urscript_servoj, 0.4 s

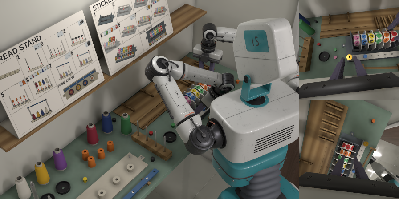R joints 102 20 -88 79 -80 98 115, 505 -80 130, 0 0 -100, -81 -58 0, 36. L joints 118 8 -103 125 -91 89 -40, 360 48 90, 44 20 -88, 44 -90 1, 36. Torso joints 277. Base. Camera -810 832 1382, 68 -32 -66, -44 -90 -2
servoj([1.7791, 0.3454, -1.5353, 1.3828, -1.3962, 1.7105, 2.0032]) # right
rq_move(183) # right
servoj([2.0654, 0.1423, -1.7986, 2.1834, -1.5807, 1.5525, -0.6897]) # left
rq_move(184) # left
set_torso([0.277])
set_base([0.000, 0.000, 0.0000])

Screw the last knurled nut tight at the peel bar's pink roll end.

servoj([2.0596, 0.1973, -1.7529, 2.1362, -1.4926, 1.5543, -0.5172]) # left
set_base([0.000, 0.000, -0.0001])
